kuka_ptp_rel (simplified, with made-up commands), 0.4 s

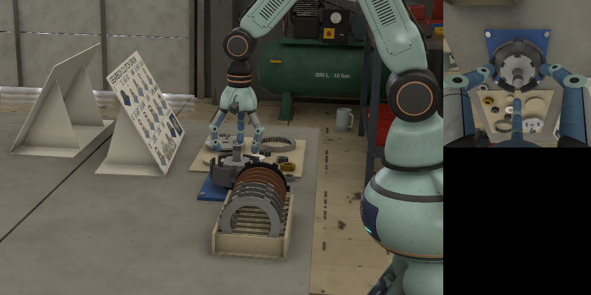R joints 12 11 121 2 39 27, 375 -83 118, 1 -1 -100, 76 -65 1, 86, tips 0 -51 147, 44 25 147, -44 26 147. Torso joints 271. Base. Camera 479 1670 644, -4 -96 -29, -100 3 1

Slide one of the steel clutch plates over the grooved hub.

PTP_REL {A1 0.19, A2 -3.83, A3 -2.04, A4 -0.16, A5 5.87, A6 0.05}
GRIP(85.6)
